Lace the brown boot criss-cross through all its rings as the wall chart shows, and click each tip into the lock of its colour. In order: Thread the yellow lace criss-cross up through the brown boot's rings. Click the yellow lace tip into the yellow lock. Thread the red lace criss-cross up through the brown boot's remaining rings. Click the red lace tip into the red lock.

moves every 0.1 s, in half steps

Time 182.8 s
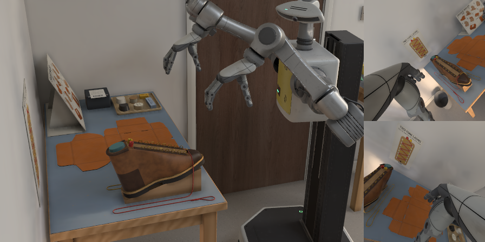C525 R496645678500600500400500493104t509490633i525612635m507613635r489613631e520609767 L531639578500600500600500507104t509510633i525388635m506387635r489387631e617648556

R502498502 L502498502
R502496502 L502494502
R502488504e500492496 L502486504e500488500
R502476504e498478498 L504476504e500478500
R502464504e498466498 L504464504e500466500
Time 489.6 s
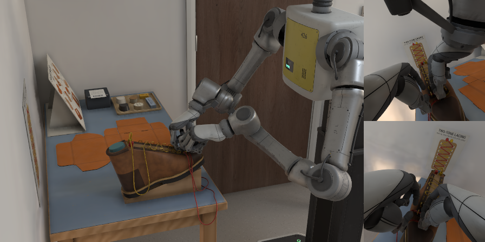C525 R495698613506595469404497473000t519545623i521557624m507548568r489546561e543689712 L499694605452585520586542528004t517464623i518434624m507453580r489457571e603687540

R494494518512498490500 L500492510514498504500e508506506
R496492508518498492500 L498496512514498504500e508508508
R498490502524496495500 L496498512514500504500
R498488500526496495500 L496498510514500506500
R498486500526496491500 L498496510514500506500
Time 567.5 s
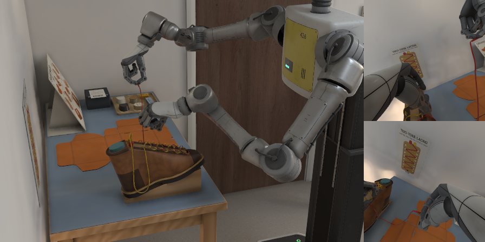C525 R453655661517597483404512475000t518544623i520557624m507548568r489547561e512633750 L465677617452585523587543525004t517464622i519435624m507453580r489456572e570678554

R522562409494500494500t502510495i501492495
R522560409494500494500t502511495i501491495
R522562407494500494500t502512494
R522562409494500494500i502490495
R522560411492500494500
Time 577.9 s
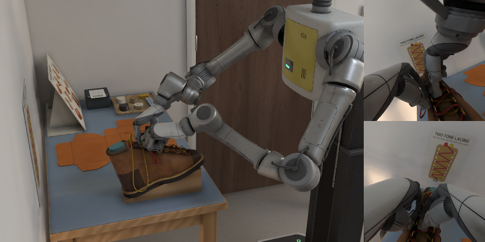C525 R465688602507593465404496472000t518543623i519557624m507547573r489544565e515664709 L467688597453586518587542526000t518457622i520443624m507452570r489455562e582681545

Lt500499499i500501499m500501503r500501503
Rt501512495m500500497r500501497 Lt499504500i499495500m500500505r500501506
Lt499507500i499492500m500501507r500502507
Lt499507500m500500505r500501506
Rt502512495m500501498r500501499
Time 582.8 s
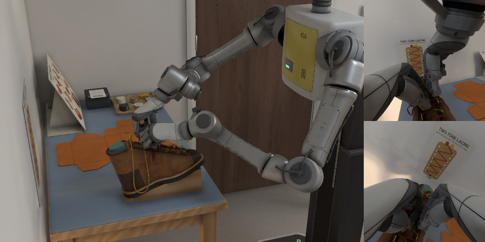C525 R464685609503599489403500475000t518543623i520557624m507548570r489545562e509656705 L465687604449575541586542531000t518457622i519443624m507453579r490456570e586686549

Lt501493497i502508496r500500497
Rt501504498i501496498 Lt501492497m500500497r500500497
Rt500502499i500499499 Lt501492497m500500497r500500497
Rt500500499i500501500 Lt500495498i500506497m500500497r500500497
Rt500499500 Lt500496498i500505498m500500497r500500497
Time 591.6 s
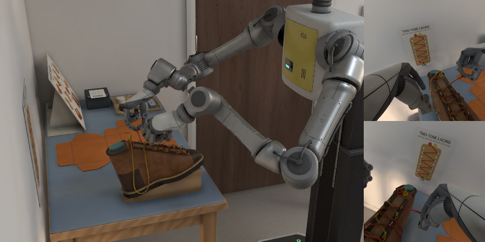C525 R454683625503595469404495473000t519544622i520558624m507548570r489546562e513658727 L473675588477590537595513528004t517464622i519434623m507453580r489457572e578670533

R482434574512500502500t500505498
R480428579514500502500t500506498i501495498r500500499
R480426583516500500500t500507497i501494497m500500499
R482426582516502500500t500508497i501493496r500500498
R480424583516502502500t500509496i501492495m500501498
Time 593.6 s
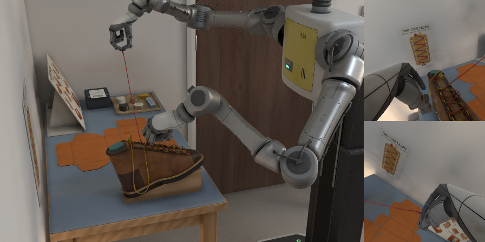C525 R437628694501600498403500474000t519544622i520558624m507548570r489546562e516612763 L473675588477590537595512528004t517464622i519434623m507453580r489457572e578670533

R497480522
hold
hold
hold
hold
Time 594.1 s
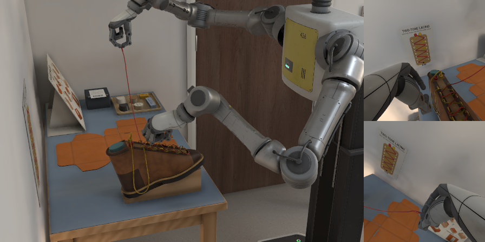C525 R436626696501600498403500475000t519544622i520558624m507548570r489546562e517611764 L473675588477590537595512528004t517464622i519434623m507453580r489457572e578670533

hold
hold
R504498498
hold
hold
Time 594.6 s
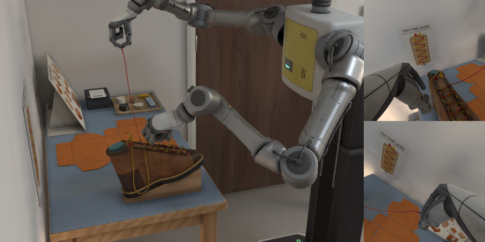C525 R436626696501600498403500475000t519544622i520558624m507548570r489546562e517611764 L473675588477590537595512528004t517464622i519434623m507453580r489457572e578670533

R508506482 L494494514498500506500
R513518464498500498500 L483490532494500512500
R517532444496500494500 L471486553489500520500
R518540430494502492500 L464484565487498526500
R522546417492500492500 L462484569487498526500
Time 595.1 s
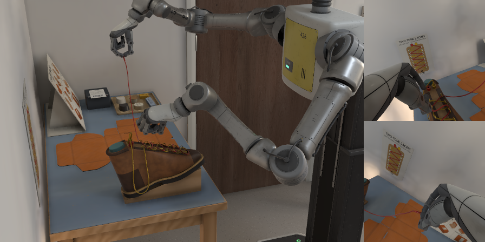C525 R439634683505600494403504475000t519544622i520558624m507548570r489546562e513616759 L466672600464588530592529527004t517464622i519434623m507453580r489457572e573673541

R526550411492500492500t500505498i501495498 L464484565487498524500
R528552409492500492500t500506497i501494497m500500499 L473486549489498520500e475506543
R528552407492500492500t500507497r500501499 L485490532492498514500e485502526
R526552405492500492500t500508497i501492496m500501499 L494494514498500508500
R526552407492500492500t500509496i501491495
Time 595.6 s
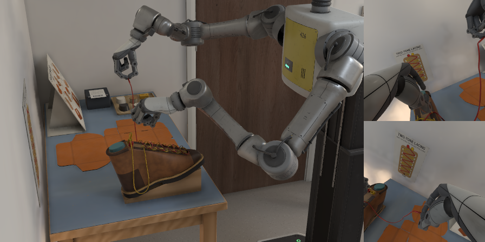C525 R445648659513598487404509475000t519544622i519558624m507548568r489547561e507626746 L460670609452585523587542526004t517464622i519434623m507453580r489457572e567674551

R526552407492500492500t500508497i501492496m500500499e480536438
R526552409492500492500t500507497i501493497m500500499
R526552409492500492500t500506497i501494497r500500499 L504498500
R526552409492500492500t500508496
R526552409492500492500t500507497
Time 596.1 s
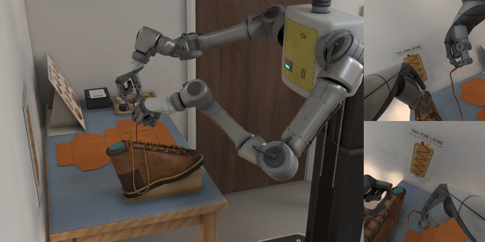C525 R452662635521596480405515474000t519544622i519558624m507549567r489547560e504636730 L460670609452585523587542526004t517464622i519434623m507453580r489457572e567675551

R524552411492502494500t500508497
R522546419492502494500t500509497i502492496
R520540431494500494500t500509496i502491495 L502498500
R515528450496500496500t500510496
R511518466496500498500t500510495
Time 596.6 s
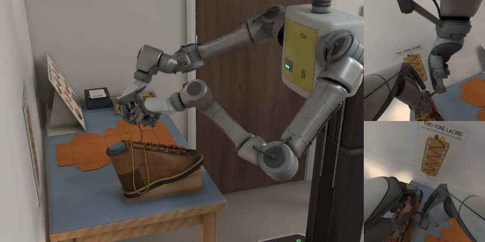C525 R456673616526593476406519474000t519544623i520558624m507549567r489547560e503645715 L460670609452585523587542526004t517464622i519434623m507453580r489457572e567675551

R508508484t500507497i501494497
Rt499504498i500496498m500500501r500500501
Rt499504498
Rt499504498m500499502r500499502
Rt500504498
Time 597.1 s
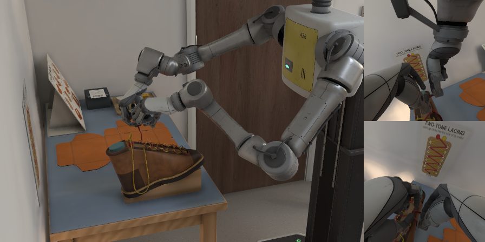C525 R456674615526593475406519473000t519544623i519558624m507548569r489546561e504646714 L460670609452585523587542526004t517464622i519434623m507453580r489457572e567675551

Rt500504498
R502498502t500505498m500500501
Rt500505498
R502496502t500505498
Rt500505498
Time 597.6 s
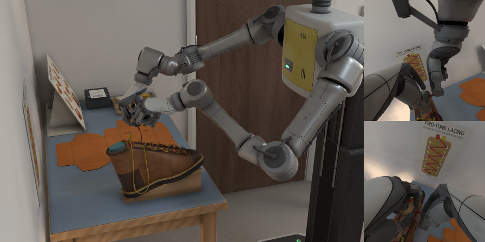C525 R456674616526593475406519473000t519544623i519558624m507548570r489546562e504646714 L460670609452585523587542526004t517464622i519434623m507453580r489457572e567675551

R502498500t499505498
Rt499505498
Rt499505498 L502500500502500502500
Rt499505498 L500504500508502504500
Rt499505498 L498510500514504506500
Rt499505498 L498514500520504505500
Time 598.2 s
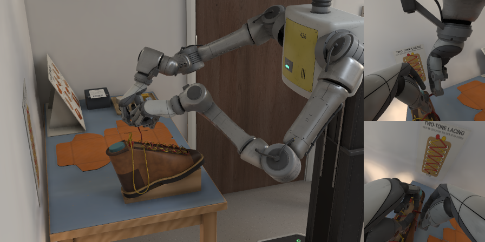C525 R456674616526593475406519473000t519544623i519558624m507548570r489546562e504646714 L459671609451582530586542527004t517464622i519434623m507453580r489457572e570677551

Rt499504498 L496518500524506507500
Rt499504498 L496518500524506507500
Rt499505498 L496516500520504507500
Rt499505498 L498512502516502506500
Rt499505498 L500506500510502504500
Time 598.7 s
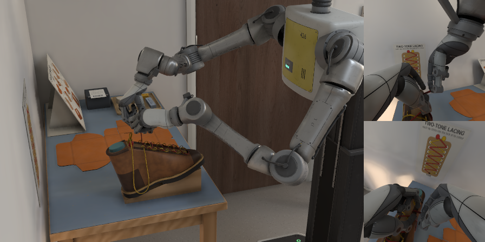C525 R456674615526593475406519473000t519544623i519558624m507548570r489546562e504646714 L457675610448573545586541531004t517464622i519434623m507453580r489457572e576682553

Rt499505498 L502500500
Rt499505498
Rt499505498
Rt499505498
Rt499505498
Rt499505498
Rt499504498 L502498502
Rt499504498
Rt499505498 L504498502
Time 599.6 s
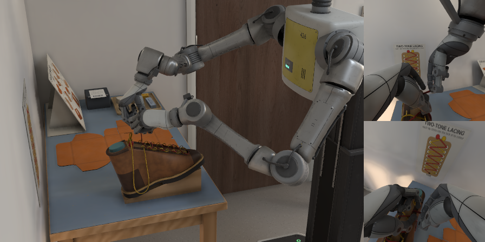C525 R456674615526593475406519473000t519544622i519558624m507548570r489546562e504646714 L457676610448572547585541531004t517464622i519434623m507453580r489457572e577682553

Rt499505498
Rt499505498
Rt499505498 L502498500t500499500i500501500
Rt499505498 Lt501495500i501504500
Rt499505498
Rt499505498 Lt501495500i500505500
Rt499504498 Lt501495500i500505500
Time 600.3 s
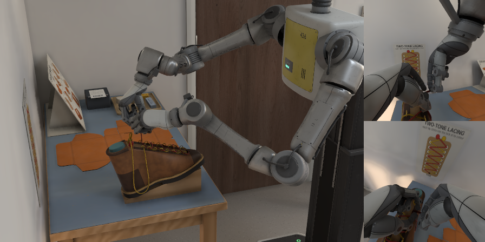C525 R456674615526593475406519473000t519544623i519558624m507548570r489546562e504646714 L457676610448572547585541531000t518459622i519438624m507453580r489457572e577683553

Rt499504498 Lt501495500i500505500
Rt499505498 Li501505500
Rt499505498 Lt500498499i500502499r500500499
Rt499505498 Lt500495498i501504497m500500498r500500497
Rt499505498 Lt501494497i501504496m500500496
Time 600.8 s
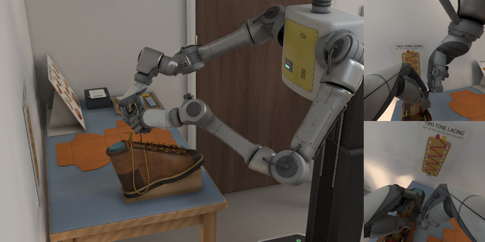C525 R456674615526593475406519473000t519544623i519558624m507548570r489546562e504646714 L457676610448572547585541531000t518456623i519442624m507453579r489457570e577683553

Rt499505498 Lt501492497i501507497r500500497
Rt499504498i501497498 Lt500495498i500504498m500500497r500500497
Rt499501499i500499499 Lm500500497r500500497
Rt500499500i500501500 Lm500500497r500500497
Lm500500497r500499497
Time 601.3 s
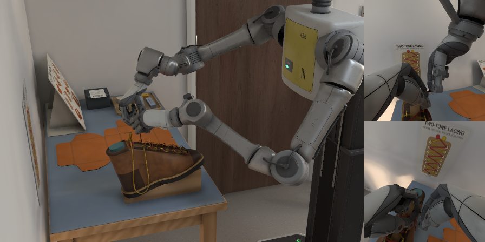C525 R456674615526593475406519473000t518543623i519558623m507548570r489546562e504646714 L457676610448572547585541531000t519456623i519442623m507453574r489457565e577683553

Rt500499500i500501500
Rt500498500i500502500 Li501504499m500499498r500499499
Rt499496500i499503500m500500501r500499501
Rt499494500i499506500m500501504r500498505
Rm500500505r500499506
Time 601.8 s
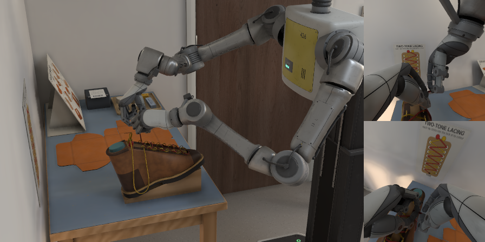C525 R456674615526593475406519473000t518539623i519562624m507548572r489544564e504646714 L457676610448572547585541531000t519456623i520443624m507452571r489455563e577683553

Rm500500505r500499506
Rr500500504
Rm500500502
R502496502m500500502r500500502
R496484510m500500502
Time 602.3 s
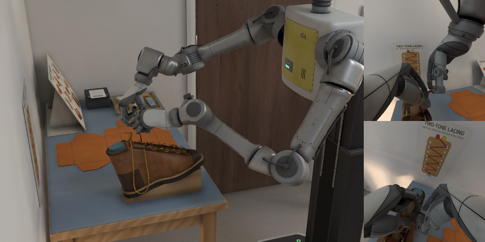C525 R456674615526593475406519473004t517536623i518566624m507548577r489544570e504646714 L457676610448572547585541531000t519456623i520443624m507452571r489455563e577683553

R491470520m499500502
R487468532500494504500m499500502
R485474540498484508500m500500502e497476540
R487484532496474512500e501484538 L502496500496502504500
R492490516494468514500m500500501 L504496498490506506500
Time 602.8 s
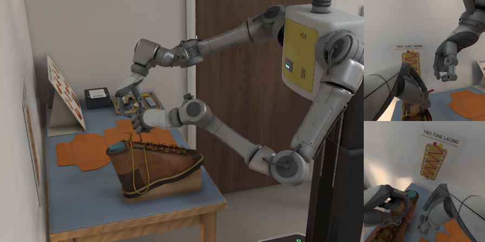C525 R452668623523594476408514463004t517536623i518566624m507547580r489544571e503641722 L457675611448571546585543530000t519456623i520443624m507452571r489455563e577682553

R498496506494466516500 L504494494482508510500
R498496502494466516500 L504492492476510517500
R498496502494466516500 L504490492472512519500e499484470
R498496504494466518500 L506490492469514521500
R498496504494464518500 L506490492469514521500t501493497i500504498m500500499r500499499
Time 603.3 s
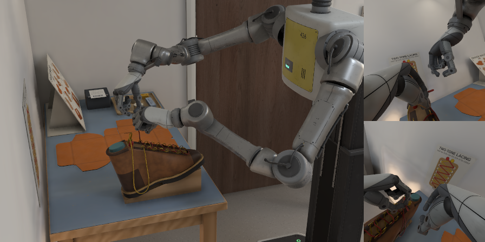C525 R451667624516596478423498436004t517536623i518566624m507547580r489544571e504641727 L458674608441573535580559511000t519456623i520443624m507452571r489455563e577679546

R498496504494466516500 L506492490470514519500t501492497i500505498m500500498r500499498
R498496502494466516500 L504492490470514519500t501493497
R498498500494466516500 L504492490471514521500t501495497i501503498
R498498498494464516500 L506492490469516521500t501494497i501504498
R500498498494464516500 L506492490469516521500t501493497i501505498
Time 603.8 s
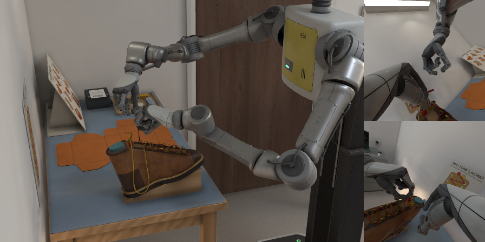C525 R449667625509597478446486417004t517536623i518566624m507547580r489544571e505639730 L458672606433570524569571486000t519456623i520442624m507452569r489454561e579676539

R500498498494466518500 L504492490471514521500t501492497i501506498r500499499
R500498496494466518500 L504492492470514519500t501491496i501507497m500500499
R500500496496466516500 L506492492468514519500t501490495i501508496
R500500492496464516500 L506492490469514521500t501491496i501507497
R500502492494464516500 L506494490471514521500t501492496i501506497
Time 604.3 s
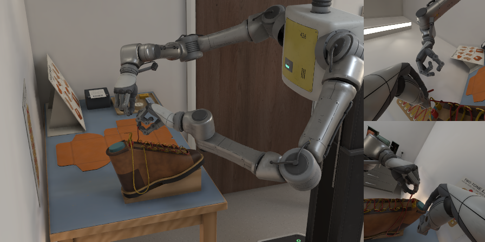C525 R448668623500597475482476405004t517536623i518566624m507547580r489544571e504638729 L458670603422561513550573454000t519456623i519443624m507452568r489453561e580672534

R500500490494464516500 L504496490470514519500t501491496
R500500490496466516500 L504496492470514519500t502490495i502507496
R500502490496466518500 L504496494471516521500t502489495i502508496
R502504490494464518500 L504498494469516521500t502489495
R502502488494464516500 L504500494468514519500t502489495
